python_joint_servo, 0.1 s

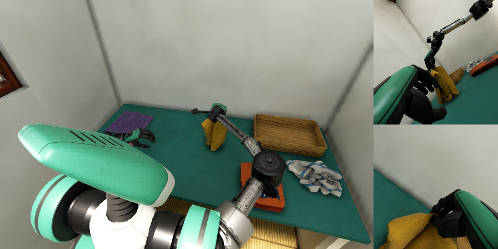R joints 110 33 -97 79 52 -50 59, 736 -118 1023, 37 2 -93, 93 7 37, 0, tips 16 53 119, 23 63 127, 3 57 126, -12 51 122, -28 53 109. L joints 24 37 1 94 120 -69 -72, 528 197 932, 28 -74 -62, -21 58 -79, 40, tips 14 -19 125, 21 -75 125, 4 -74 125, -13 -75 122, -28 -77 109. Torso joints 203. Base. Camera -109 -244 1651, 74 26 -62, 30 -95 -4
right.servo_j([1.928, 0.583, -1.696, 1.382, 0.901, -0.878, 1.027])
right.gripper.move(0.000)
right.move_thumb(0.016, 0.053, 0.119)
right.move_index(0.023, 0.063, 0.127)
right.move_middle(0.003, 0.057, 0.126)
right.move_ring(-0.012, 0.051, 0.122)
right.move_little(-0.028, 0.053, 0.109)
left.servo_j([0.414, 0.646, 0.011, 1.633, 2.089, -1.204, -1.252])
left.gripper.move(0.040)
left.move_thumb(0.014, -0.019, 0.125)
left.move_index(0.021, -0.075, 0.125)
left.move_middle(0.004, -0.074, 0.125)
left.move_ring(-0.013, -0.075, 0.122)
left.move_little(-0.028, -0.077, 0.109)
torso.move(0.203)
base.move(0.000, 0.000, 0.000)

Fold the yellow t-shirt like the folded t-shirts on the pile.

right.servo_j([1.912, 0.624, -1.700, 1.465, 0.880, -0.907, 1.064])
right.move_thumb(0.021, 0.077, 0.103)
right.move_index(0.020, 0.034, 0.114)
right.move_middle(0.004, 0.045, 0.120)
right.move_ring(-0.012, 0.051, 0.121)
left.servo_j([0.403, 0.645, 0.016, 1.637, 2.090, -1.204, -1.256])
left.gripper.move(0.041)
left.move_thumb(0.015, -0.019, 0.125)
